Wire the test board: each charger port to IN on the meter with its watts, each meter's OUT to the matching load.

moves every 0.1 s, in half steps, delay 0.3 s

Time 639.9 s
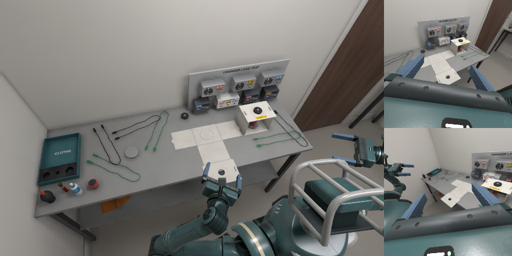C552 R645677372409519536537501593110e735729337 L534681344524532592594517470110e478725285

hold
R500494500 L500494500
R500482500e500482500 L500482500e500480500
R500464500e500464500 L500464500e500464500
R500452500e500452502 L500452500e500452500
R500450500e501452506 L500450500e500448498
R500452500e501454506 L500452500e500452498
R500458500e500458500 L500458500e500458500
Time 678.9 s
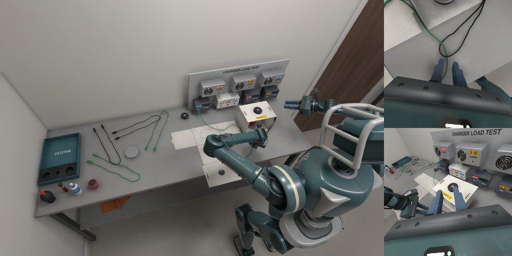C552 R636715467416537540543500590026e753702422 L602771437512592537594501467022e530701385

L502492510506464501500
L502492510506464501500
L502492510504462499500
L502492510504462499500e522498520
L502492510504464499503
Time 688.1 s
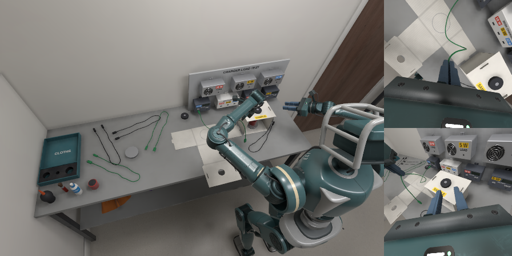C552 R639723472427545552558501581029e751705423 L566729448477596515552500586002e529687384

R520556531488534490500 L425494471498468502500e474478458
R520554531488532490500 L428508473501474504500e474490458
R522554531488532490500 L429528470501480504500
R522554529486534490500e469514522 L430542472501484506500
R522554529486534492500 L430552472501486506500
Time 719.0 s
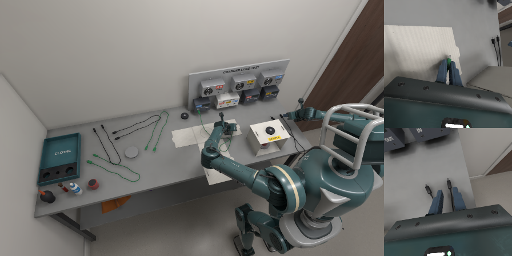C552 R666769496481576562596500530024e742711430 L576779472553570548584451478008e526715377

hold
L500502498498502500510
L500502498498502502503
L498502498498500502512
L499502496
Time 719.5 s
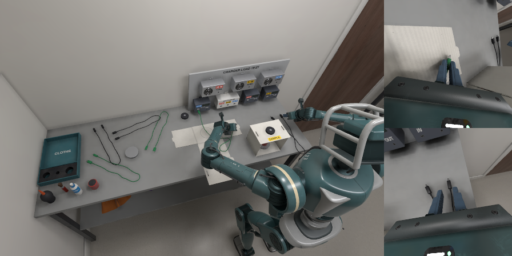C552 R666769496481576562596500530024e742711430 L576778472554570547584450478013e526715377

L499498496500500500521
L497496496
L498496498
L498492498499502504500
L497486496501500506500
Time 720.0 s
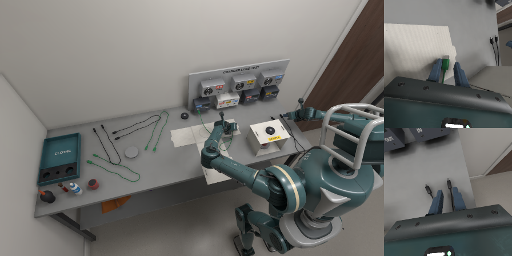C552 R666769496481576562596500530024e742711430 L576777471553570548584451478032e526714377

L497486493506500513500
L495492487509498525497
L495492483512498532500
L496492480512500532500
L496494480512500532500
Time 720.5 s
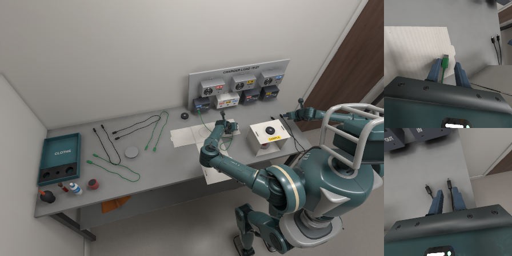C552 R666769496481577562595500530024e742711430 L575775470545574550589461477030e524707377

L496494480512500532500e503456507
L497494482511498528500e500480502
L495494487511498524497e495502497
L495496493507498517497e497506496
L498498498
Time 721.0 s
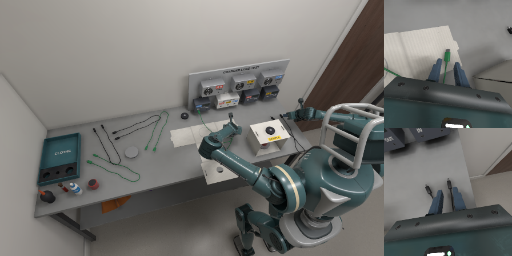C552 R666769497481576562596500530024e742710430 L574773465521578559597492476030e524694378

L500500500500500502500
hold
hold
hold
hold
hold
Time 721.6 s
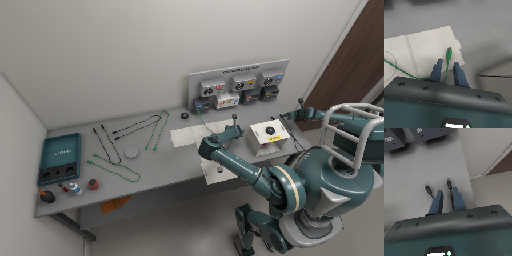C552 R666769496481577562596500530024e742711430 L573772464515577562597500476027e524695377

L498500500
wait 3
L501504506499498494500
L503506516497496486500
L507512525496492478500
L506514531493490473500
L505514529495490474500
L505512526496494480500
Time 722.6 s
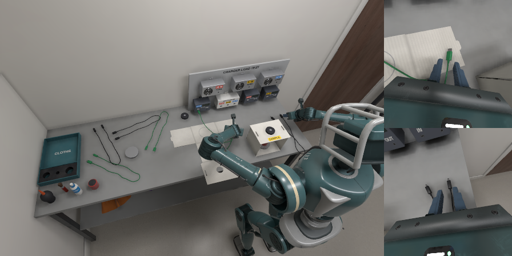C552 R666769496481577562596500530024e742711430 L573773466519577561597493479027e525696379

L504516511497496486500
L503516504499498492500
L502514500499500496500
L502508500
L500506500500500498500
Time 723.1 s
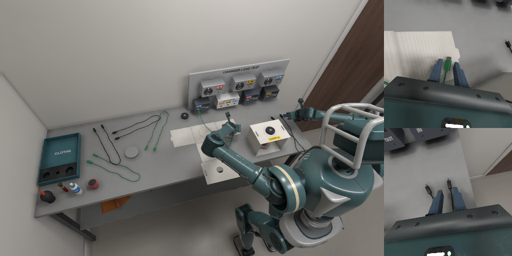C552 R666769496481577562596500530024e742711430 L575777472529575559595474485027e527698382

hold
hold
L500504500500500500488
hold
hold
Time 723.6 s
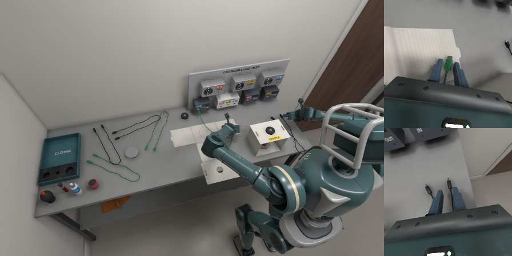C552 R666769496481576562596500530024e742711430 L575779472531574560595473485027e528699382

hold
L502504498498500502500
L504506497500500510500
L504508497501500518500
L506512497503502526500
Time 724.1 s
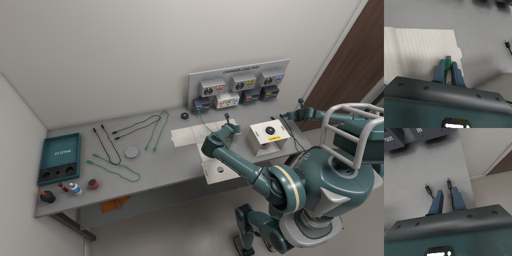C552 R666769496481577562596500530024e742711430 L575779472531574560595473485016e528699382

L506514497503502528500e510510510
L504512499505500526500e510508510
L504512499504500522500
hold
hold
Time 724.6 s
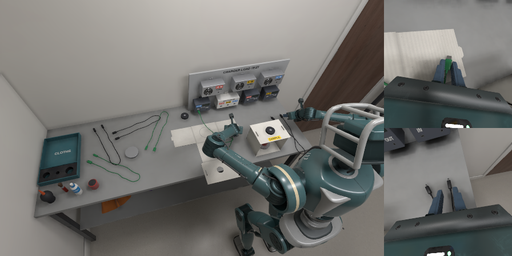C552 R666769496481577562596500530024e742711430 L575780472516577562599493484016e529701384

hold
L502510500498500500492
L502510500498500500492
L502510500498500500492
hold
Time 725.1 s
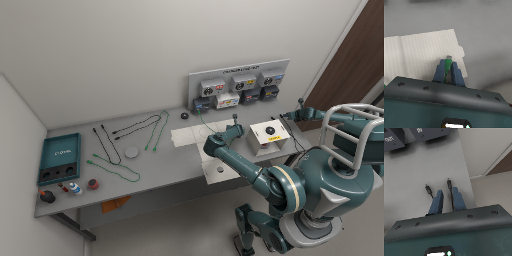C552 R666769496481576562596500530024e742711430 L575780472510577564599500485016e530701385

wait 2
L500504500
L497494505
L493478516
L489458528500496502500
L490448543500490502500
L492446556501484504500
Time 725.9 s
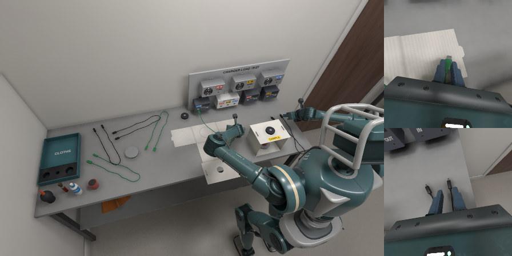C552 R666769496481577561596500530024e742711430 L575779473509577563599500485015e530700385

L502456565501478504500e547478542
L513468569501472506500
L525480569501468506500
L532490565501466506500
L534494561501470506500
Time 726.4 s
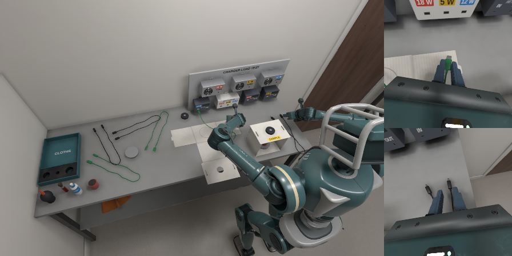C552 R666769496481576562596500530024e742710430 L574767486499578563600502498015e540694394

L531496555501474506500
L521502545501482504500
L513506536502488502500
L504508524
L503506514
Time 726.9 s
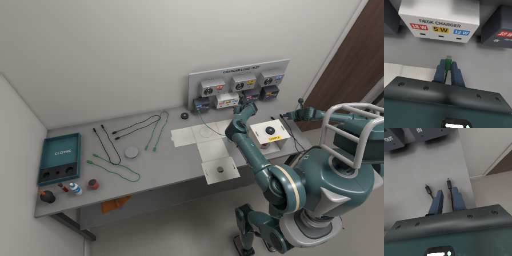C552 R666769496481577562596500530024e742710430 L582765501479577560597507525015e562699406

L499502506
hold
hold
hold
R496500499 L496500499 B500499500
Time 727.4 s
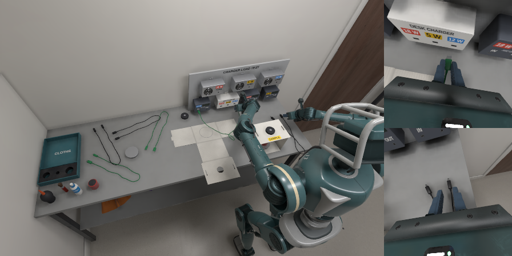C552 R666769496481577562596500530024e742710430 L583766506477577560596507528015e567702407

R489500498 L489500496 B500497499
R481500497500498500500 L480500493 B500494498
R475500497 L474502493498498500500 B500492496
R471500495500498500500 L470502489 B499490495
R464500494500498500500 L465500486500496500500 B499489494
R460500493 L458500483 B500487493
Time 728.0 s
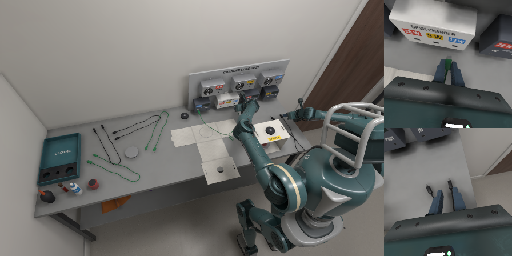C552 R666769496481577561595500530024e742711432 L582766506477577559596507528015e566701408

R456500492500496500500 L456500484500496500500 B500486492
R454502492 L452502482 B500484492
R454500492500496500500 L452500481500496500500 B500484492
R451500491 L450500481e463488485 B500484492
R452500493500496500500 L452500482498498500500e466486484 B500485492
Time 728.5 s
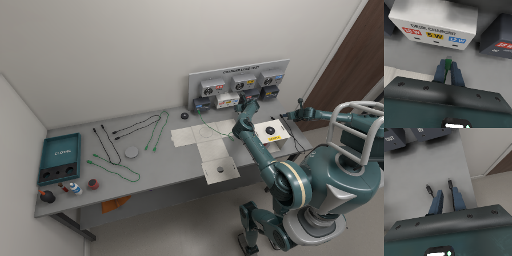C552 R666769496481577561595500530024e745714436 L582766506477577559596507528015e565699409

R454500492 L454500482498496500500e468490483 B500485492
R458500492500498500500e470502516 L458500483e471494485 B500486493
R462500493500498500500 L461502485500498500500e473494487 B500487493
R466498494 L463500489500498500500 B500488494
R471500495500498500500 L470500489 B500490495
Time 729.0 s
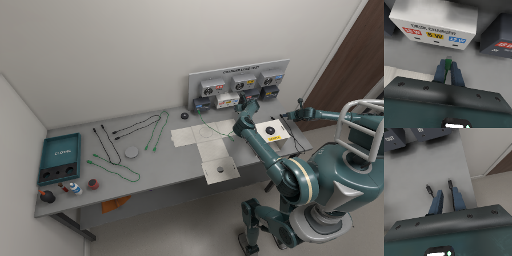C552 R666770496481577561596500530024e746716440 L583766506476577559596508528015e566697409

R477500496 L478500492500498500500 B500492496
R483500497500498500500 L484500493 B500495497
R492500499 L489500496 B500497499
R496500501
hold
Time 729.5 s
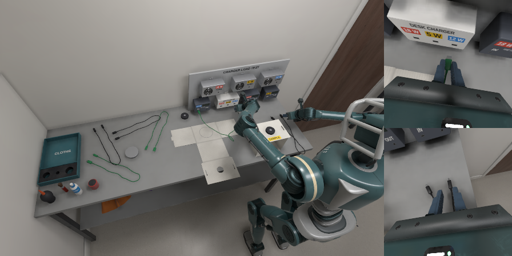C552 R666769496481577561596500529024e747717442 L583766506476577559596507528015e567696410

hold
hold
L500500500
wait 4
L500500502
hold
hold
hold
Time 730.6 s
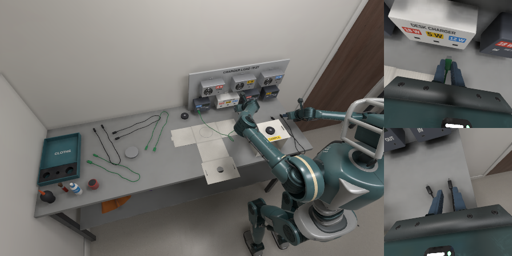C552 R666769496481577561596500530024e747717442 L582766506476577559596508528015e567696409

L501500506499500504500
L502500512498500511500
L503502518497498515500
L502504522495498519500
L502504524496500521500
L502502522497500519500
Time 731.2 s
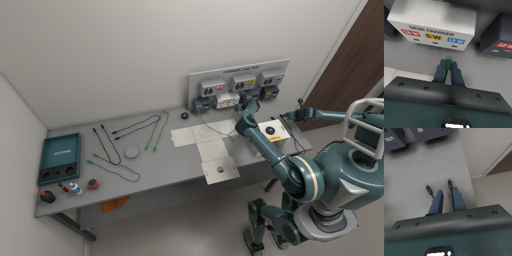C552 R666769496481577561596500530024e747717442 L583766508473577558595512528015e571697412

L501500516498500513500
L500500512499500506500
hold
hold
hold
